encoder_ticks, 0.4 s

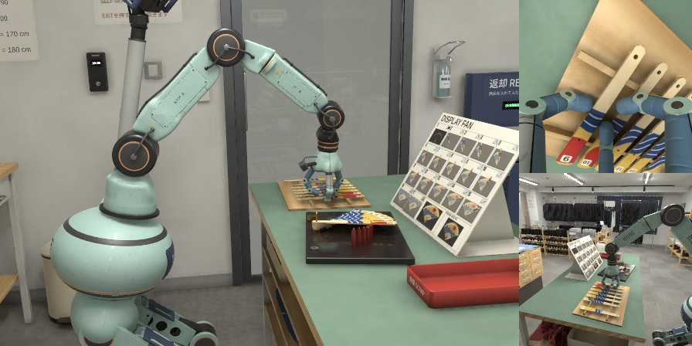R joints 1 26 93 9 53 -95, 495 18 19, -5 13 -99, 4 99 12, 31, tips 0 -26 133, 19 12 131, -19 12 132. Torso joints 163. Base. Camera 110 -1499 452, 12 97 -22, 99 -13 -3
2065,2348,3105,2154,2651,964,31,0,-26,133,19,12,131,-19,12,132,163,0,0,2048

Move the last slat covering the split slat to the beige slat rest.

2065,2340,3101,2153,2663,966,34,0,-26,132,22,13,133,-21,13,132,164,0,0,2048
